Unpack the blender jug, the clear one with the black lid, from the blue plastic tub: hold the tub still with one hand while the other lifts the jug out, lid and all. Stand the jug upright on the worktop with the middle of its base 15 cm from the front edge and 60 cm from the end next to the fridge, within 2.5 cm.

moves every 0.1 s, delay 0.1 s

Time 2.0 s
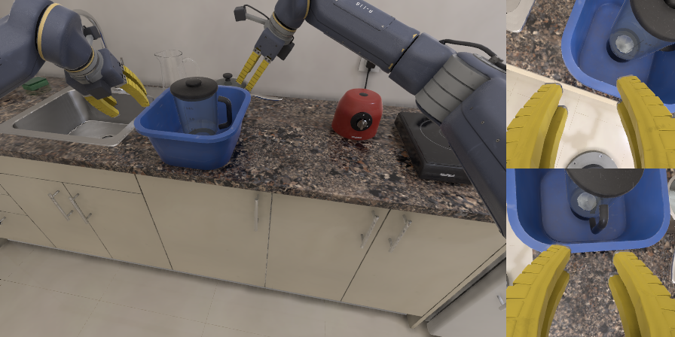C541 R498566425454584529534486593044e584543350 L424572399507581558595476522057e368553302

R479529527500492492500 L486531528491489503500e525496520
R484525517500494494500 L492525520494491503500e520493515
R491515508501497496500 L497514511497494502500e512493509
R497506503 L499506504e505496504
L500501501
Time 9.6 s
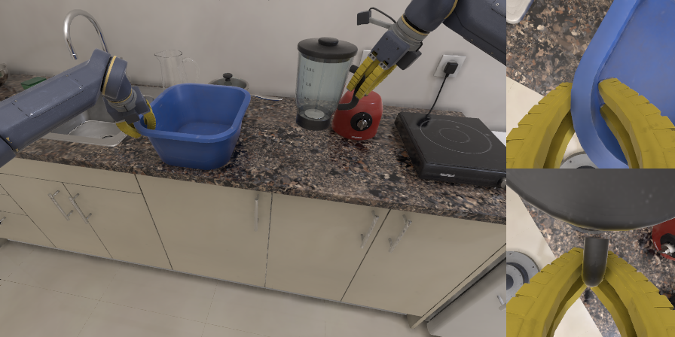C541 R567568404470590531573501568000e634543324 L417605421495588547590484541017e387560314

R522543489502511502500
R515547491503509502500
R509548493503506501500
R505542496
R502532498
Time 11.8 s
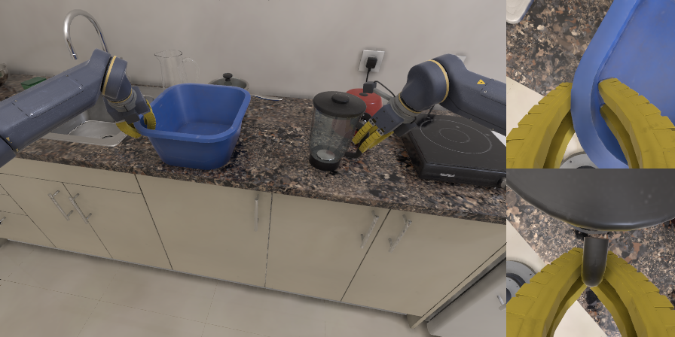C541 R577603399474590534583503556000e645559311 L417605421495588547590484541017e387560314

R500500500501500500500
hold
R500501500
hold
hold
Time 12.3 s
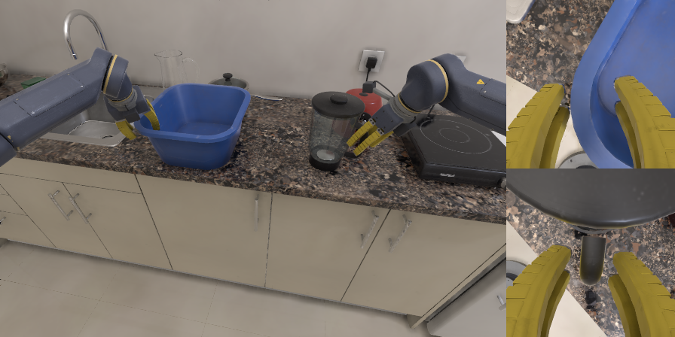C541 R577603400474590535583502556045e645559311 L417605421494589546590485542057e388560315

hold
R501496498501500500500 L500495496
R504488495501500499500 L501484491
R508475490501500499500 L502470484
R510464485 L504460477
R511458479 L504457468
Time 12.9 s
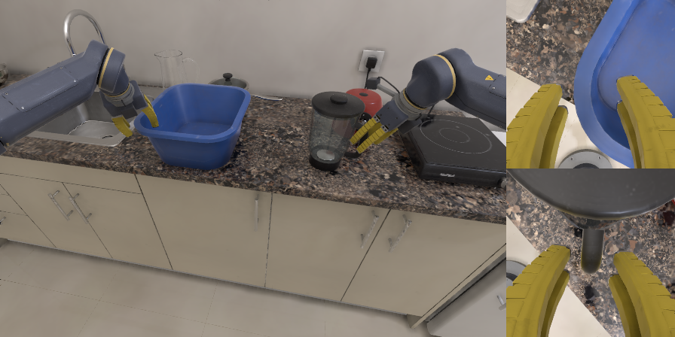C541 R578598397475590536583500556045e647557310 L417598418494589546590485542057e384556313

R510458473 L505461460
R508466472 L505470460
R505475476 L505479465
R503486484 L503489476
R501494492 L501496489
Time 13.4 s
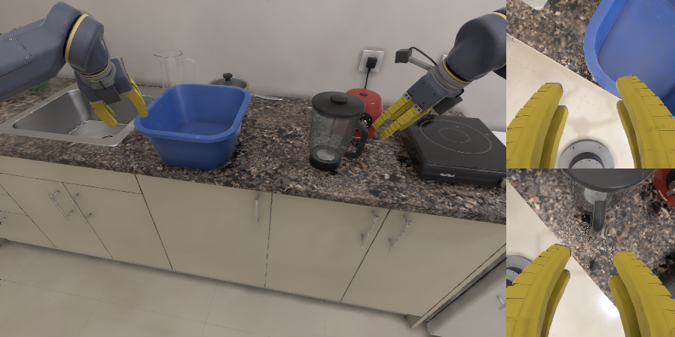C541 R583580386475590537583500556045e653549301 L420581401493588547590485542057e372546305

L501500498
hold
hold
hold
L500500500
R500502500
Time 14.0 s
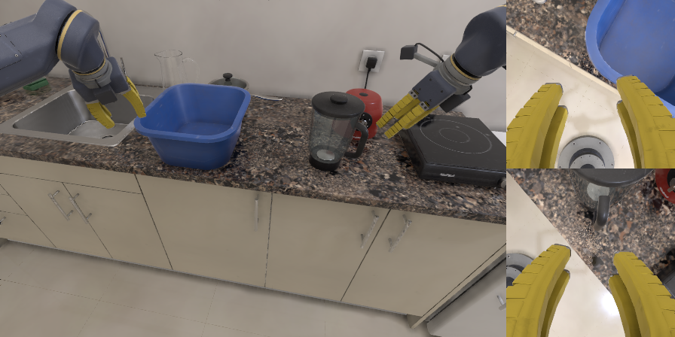C541 R583578383475590536583500556045e654549300 L420579397494589546590485542057e371545304

hold
hold
hold
hold
hold
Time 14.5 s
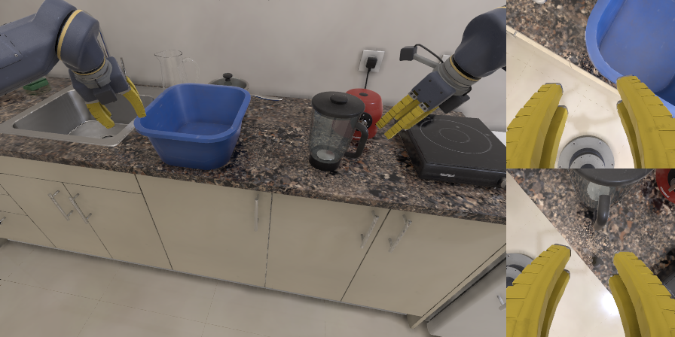C541 R583578383475590536583500556045e654549300 L420579397494589546590485542057e371545304

hold
hold
hold
hold
hold
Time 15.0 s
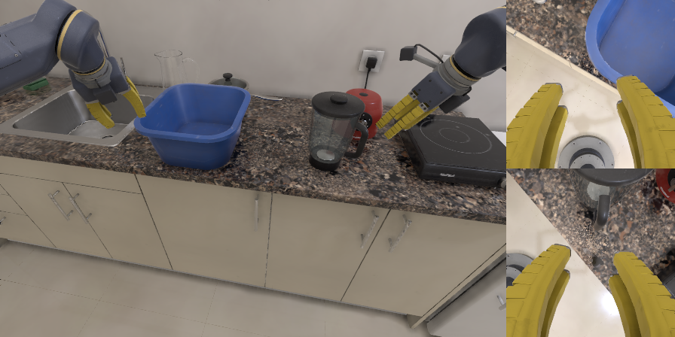C541 R583578383475590536583500556045e654549300 L420579397494589546590485542057e371545304

done
